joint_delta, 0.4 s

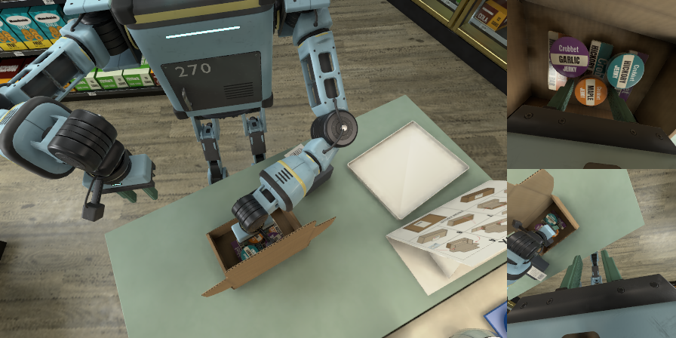R joints 101 36 -73 101 -84 107 -114, 442 -169 1158, 0 1 -100, 0 -100 -1, 35. L joints 65 12 -77 73 -123 85 -99, 467 48 819, 0 0 -100, 37 -93 0, 63. Torso joints 511. Base. Camera 709 73 1703, -47 0 -88, 12 99 -7

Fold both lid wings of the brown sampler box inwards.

L543520520571537566532500 B500500500
